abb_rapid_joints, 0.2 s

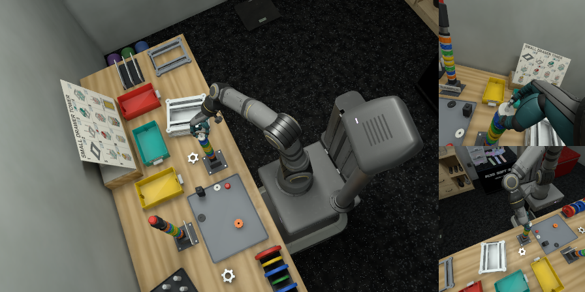R joints 14 6 -54 113 52 62 -61, 326 -273 1058, 14 39 -91, 92 -40 -3, 14, tips 13 20 104, 13 58 105, 6 37 56. Torso joints 556. Base. Camera 290 330 2268, -1 -40 -92, -91 38 -16
MoveAbsJ [14.4,5.6,-53.8,113.2,52.4,61.7,-61.0], vmax, fine, tool0;
g_MoveTo 14.5;
Set_thumb [13.0,20.4,104.3];
Set_index [12.9,57.8,105.1];
Set_middle [5.6,37.0,56.2];
Set_torso [555.9];
Set_base [0.0,0.0,0.0];

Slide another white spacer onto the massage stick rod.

MoveAbsJ [15.0,7.1,-53.5,114.3,54.4,61.0,-63.4], vmax, fine, tool0;
g_MoveTo 0.0;
Set_thumb [13.9,24.7,103.3];
Set_index [13.5,53.4,104.2];
Set_middle [5.6,37.0,56.3];
Set_base [0.2,0.1,0.0];
